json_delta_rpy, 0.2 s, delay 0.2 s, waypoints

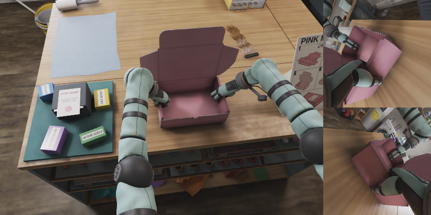R 693 -100 882, 22 -3 -98, -1 100 -3, 4, tips 13 42 103, 18 58 104, 4 58 104. L 691 161 883, 22 21 -95, 0 98 22, 4, tips 13 -42 104, 18 -59 104, 3 -59 104. Base. Camera 223 208 1606, 53 -8 -84, -13 -99 1

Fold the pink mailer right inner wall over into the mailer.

{"right": {"position": {"x": 2.0, "y": 0.9, "z": -2.1}, "rotation": {"roll": 0.0, "pitch": 0.0, "yaw": 0.2}, "grip": 0.09, "thumb": {"thumb_x": 0.0, "thumb_y": -2.1, "thumb_z": 0.3}, "index": {"index_x": 0.4, "index_y": 2.4, "index_z": 0.1}, "middle": {"middle_x": -0.1, "middle_y": 2.3, "middle_z": 0.3}}, "left": {"position": {"x": 1.1, "y": -1.5, "z": -2.1}, "rotation": {"roll": 0.3, "pitch": 0.2, "yaw": 0.3}, "grip": 0.09, "thumb": {"thumb_x": 0.1, "thumb_y": 2.0, "thumb_z": 0.4}, "index": {"index_x": 0.0, "index_y": -2.5, "index_z": 0.2}, "middle": {"middle_x": -0.1, "middle_y": -2.4, "middle_z": 0.2}}, "base": {"forward": -0.5, "left": 0.1, "turn_left": 0.0}}
